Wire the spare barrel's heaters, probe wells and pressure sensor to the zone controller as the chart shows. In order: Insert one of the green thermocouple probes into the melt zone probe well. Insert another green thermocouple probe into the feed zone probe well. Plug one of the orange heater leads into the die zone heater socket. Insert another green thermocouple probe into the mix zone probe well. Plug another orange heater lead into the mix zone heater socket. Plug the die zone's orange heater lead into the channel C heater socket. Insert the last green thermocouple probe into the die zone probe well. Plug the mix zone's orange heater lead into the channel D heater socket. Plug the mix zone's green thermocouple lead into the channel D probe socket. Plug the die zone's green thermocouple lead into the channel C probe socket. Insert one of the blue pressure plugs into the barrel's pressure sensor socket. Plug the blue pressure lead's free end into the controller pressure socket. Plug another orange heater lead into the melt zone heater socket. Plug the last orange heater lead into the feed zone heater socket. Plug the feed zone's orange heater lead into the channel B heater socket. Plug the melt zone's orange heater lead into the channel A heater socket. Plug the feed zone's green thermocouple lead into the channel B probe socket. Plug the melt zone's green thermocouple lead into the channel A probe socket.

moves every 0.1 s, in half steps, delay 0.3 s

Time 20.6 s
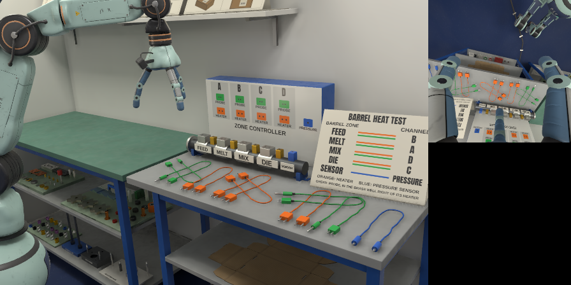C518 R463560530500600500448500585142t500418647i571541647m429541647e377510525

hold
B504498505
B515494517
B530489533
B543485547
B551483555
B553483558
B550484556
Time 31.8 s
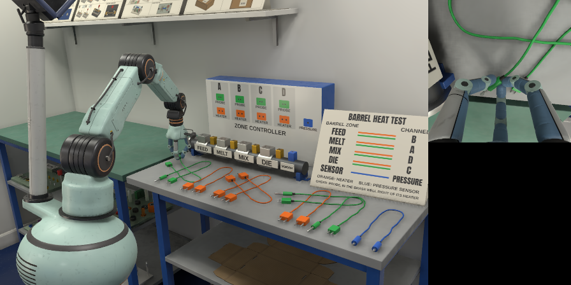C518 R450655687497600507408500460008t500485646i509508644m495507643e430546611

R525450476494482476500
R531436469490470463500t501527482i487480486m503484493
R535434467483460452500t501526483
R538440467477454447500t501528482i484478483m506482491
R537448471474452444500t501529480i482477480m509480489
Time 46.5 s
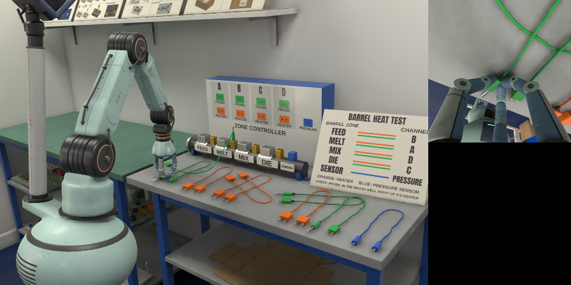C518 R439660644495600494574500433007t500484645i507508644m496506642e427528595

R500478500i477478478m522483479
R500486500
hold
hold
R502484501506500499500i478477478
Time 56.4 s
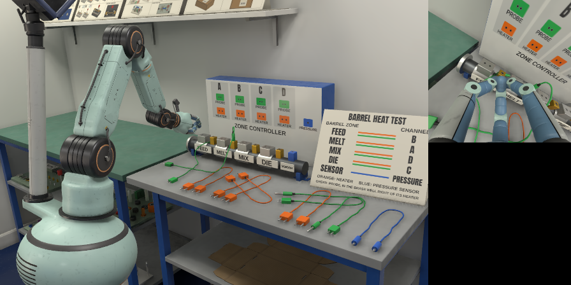C518 R472622681550543575582505442002t500494648i503508647m511496637e426522588

R479570519466492519500t500497499i505499499m480509509
R492554516478494513500t500489499i512503499m476513507
R498536512488496508500t500491500i511503500m486508502
R501516506i510503500
hold
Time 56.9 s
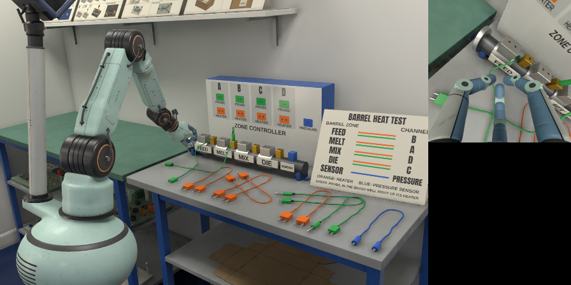C518 R465640684539568562585500447014t500484647i512509646m489507646e427527594

hold
R500500500
R502502501t500501500i499500500
R504510508501502498500t500505498i495497498m505497498
R504518517505506497500t500504500i496498500m504498500
R505526525509510495500t500504499i496498499m505497499
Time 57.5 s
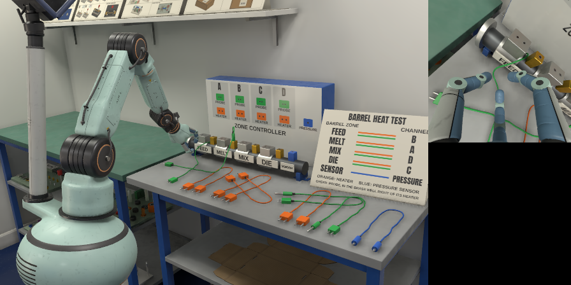C518 R465642684537570560585500447034t500475647i522512646m478513646e427528596

R507528529511512493500t500501501i499499501m501499501
R509526526507508495500t500504499i496498499m504498499
R510524522503504497500t500503501i498499501m502499501
R511518517t500504501i497498501m503498501
R508514515t500504501i497499501m502498501
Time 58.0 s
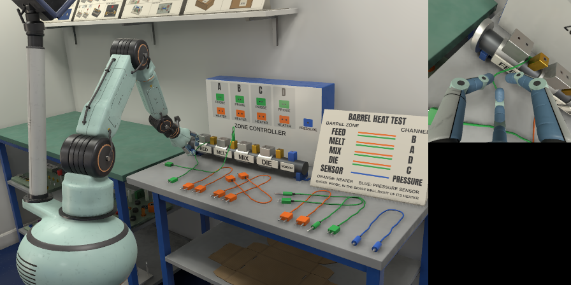C518 R467648690544565561581500441024t500480646i517510646m483510646e428536604

R505508507t500506500i496498500m504497500
Rt500506500i495497500m505497500
R500500500t500506500i496497500m505498500
Rt500506500i496497500m505498500
Rt500506500i495497500m505497500
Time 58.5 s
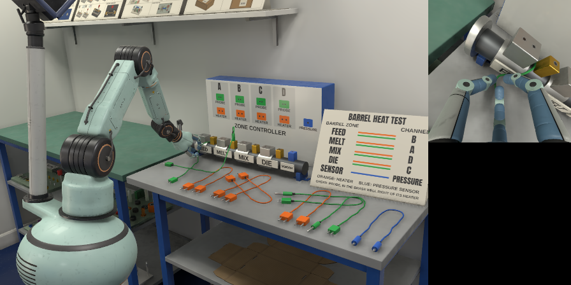C518 R469651694546564561580500441012t500488647i513507647m487507647e429539606

Rt500506500i495498500m505497500
Rt500507499i495497499m505496499
Ri494496499m507496499
Ri493496499m507495498
Ri492495498
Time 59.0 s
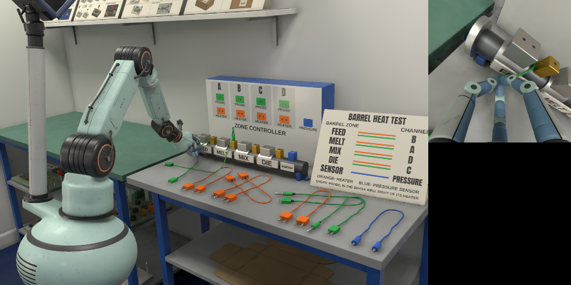C518 R469651694546564561580500441000t500494648i508505648m493505648e429539606

Rt500511494i490494493m511493493
Rt500516491i483490488m518489488
Rt500521487i477486482m524485482
hold
hold
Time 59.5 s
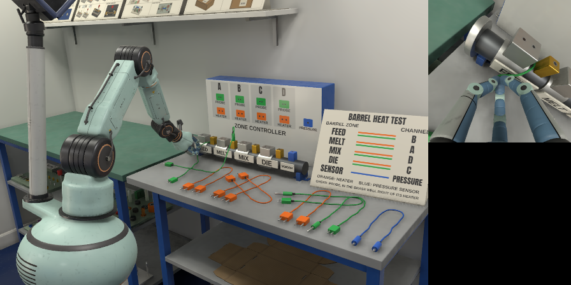C518 R469651694546564561580500441000t500495649i507504649m494505649e429539606

R500498500500504500500
R497494500499510502500t500511492i485491488m515490487
R497490500499512502500t500494497i502500496m498499495
R496490499497514503500t500480499i515508498m485507498
R496490499497514503500t500484500i516509500m483509500
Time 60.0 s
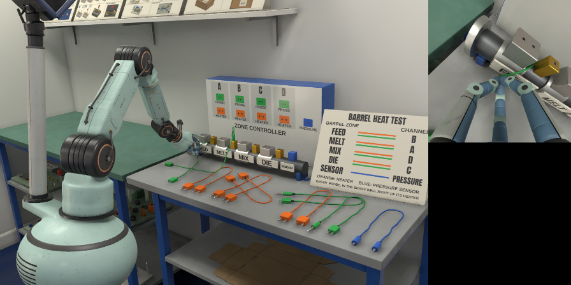C518 R469651694547565560579500439000t500496648i506504648m495505649e428539607

R496490499497514503500t500485500
R497490497497514503500
R497490497497514503500
R496490499499516502500t500499500
R494492501499514502500
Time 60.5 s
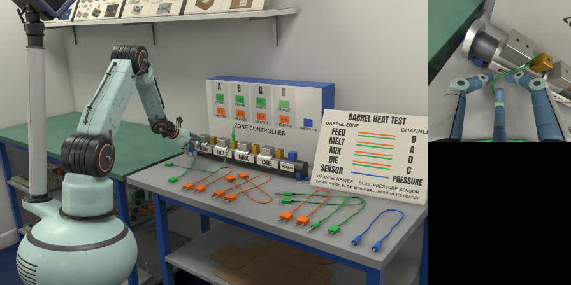C518 R468649693552567553571501429033t500476647i521512647m479512647e425538606

R496492499497514503500
R497490497497514503500
R496490499497512503500
R496494499497510503500
hold
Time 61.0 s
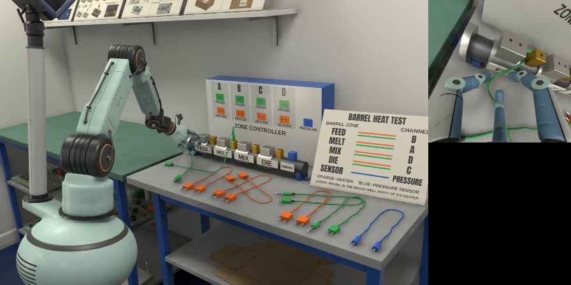C518 R468646692557569545561501421037t500474646i522513647m477513647e423538607

R500500500498502499500
hold
hold
R498504506
R497510510t500503500i497499500m503498500
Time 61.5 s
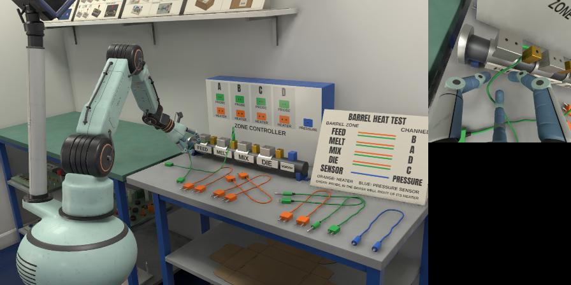C518 R467645692559571539555500417037t500474646i522513647m477513647e422538607

R501516511t500503499i494497498m506497498
R505518509t500504500i496498500m505497500
R505512507t500504500i496498500m504498500
R503504503t500503501i497498501m503498501
Rt500504500i496498500m504497500
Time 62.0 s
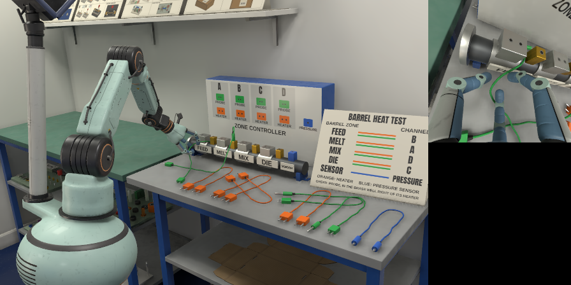C518 R467648694559571539555500417030t500476646i519511646m481511646e422540610

Rt500504500i496497500m505497500
Rt500505500i496497500m505497500
Rt500504500i496497500m505497500
Rt500504500i495497500m505497500
Rt500505500i495497500m505497500
